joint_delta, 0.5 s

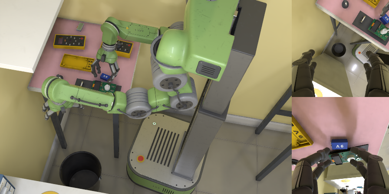R joints -22 -36 74 66 161 116 -10, 401 25 45, 2 38 -93, -100 5 0, 52, tips 18 -34 147, 18 34 147, -18 34 147, -18 -34 147. L joints 24 -25 82 62 131 154 139, 459 299 140, 15 -21 -97, -76 -65 3, 126, tips 18 74 147, 18 -74 147, -18 -74 147, -18 74 147. Torso joints 698. Base. Camera -10 858 1366, 12 -51 -85, -94 -33 7

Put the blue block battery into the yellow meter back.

R500507477491518465510499t500501500i500499500m500499500r500501500 L500500501500500500499500 B500500500
